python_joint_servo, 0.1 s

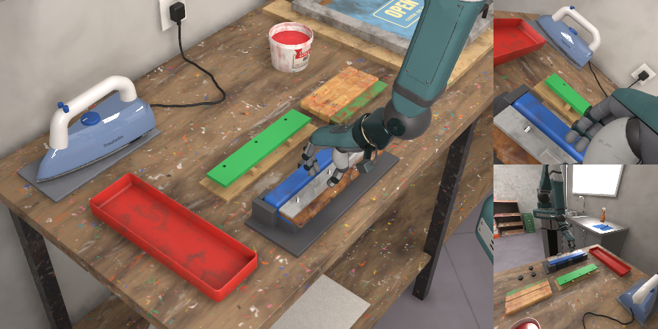R joints -40 43 128 -33 3, 424 327 96, 5 9 -99, 79 60 10, 26, tips 15 27 125, 21 67 125, 4 68 126. Torso joints 778. Base. Camera -442 640 955, 72 -14 -67, -20 -98 -1
arm.servo_j([-0.697, 0.749, 2.225, -0.580, 0.060])
arm.gripper.move(0.026)
arm.move_thumb(0.015, 0.027, 0.125)
arm.move_index(0.021, 0.067, 0.125)
arm.move_middle(0.004, 0.068, 0.126)
torso.move(0.778)
base.move(0.000, 0.000, 0.000)

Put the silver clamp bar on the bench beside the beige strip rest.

arm.servo_j([-0.699, 0.749, 2.226, -0.579, 0.063])
arm.gripper.move(0.027)
arm.move_middle(0.004, 0.068, 0.125)
